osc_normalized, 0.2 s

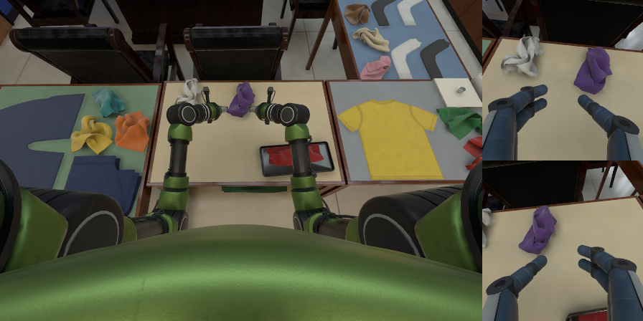R 596 -97 948, 67 0 -74, 0 -100 0, 46, tips 0 -32 146, 12 31 147, -12 31 147. L 596 118 947, 67 1 -75, 1 -100 0, 46, tips 0 32 145, 12 -31 147, -12 -31 147. Base. Head 0 69. Camera 88 0 1638, 36 0 -93, 0 -100 0

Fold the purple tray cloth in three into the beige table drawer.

[0.043, 0.001, -0.046, -0.125, -0.068, 0.181, 0.38, 0.000, 0.027, 0.001, 0.000, -0.027, 0.001, 0.000, -0.034, 0.001, 0.000, 0.000, 0.000, 0.000, 0.000, 0.000, 0.27, 0.000, 0.000, 0.000, 0.000, 0.000, 0.000, 0.000, 0.000, 0.000, 0.000, 0.000, 0.000, 0.000, 0.000]
